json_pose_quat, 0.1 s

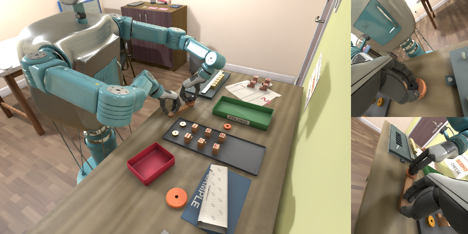R 422 24 31, 2 1 -100, 76 65 2, 18, tips 15 30 125, 24 63 126, 6 64 126. L 497 123 46, 0 0 -100, 94 34 0, 23, tips 15 -28 124, 24 -66 125, 7 -66 125. Base. Camera 658 -720 623, -21 75 -63, 97 25 -3
{"right": {"position": [0.422, 0.024, 0.031], "rotation": [0.005, 0.418, 0.908, 0.009], "gripper": 0.018, "thumb": [0.015, 0.030, 0.125], "index": [0.024, 0.063, 0.126], "middle": [0.006, 0.064, 0.126]}, "left": {"position": [0.497, 0.123, 0.046], "rotation": [0.001, -0.574, -0.819, 0.000], "gripper": 0.023, "thumb": [0.015, -0.028, 0.124], "index": [0.024, -0.066, 0.125], "middle": [0.007, -0.066, 0.125]}, "base": [0.000, 0.000, 0.000]}

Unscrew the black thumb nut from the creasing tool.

{"right": {"position": [0.421, 0.022, 0.023], "rotation": [0.001, 0.419, 0.908, -0.001], "gripper": 0.020, "thumb": [0.015, 0.029, 0.125], "index": [0.024, 0.066, 0.126], "middle": [0.007, 0.065, 0.127]}, "left": {"position": [0.497, 0.123, 0.045], "rotation": [0.000, -0.369, -0.930, -0.001], "gripper": 0.022, "thumb": [0.015, -0.031, 0.123], "index": [0.024, -0.065, 0.125], "middle": [0.007, -0.065, 0.125]}}
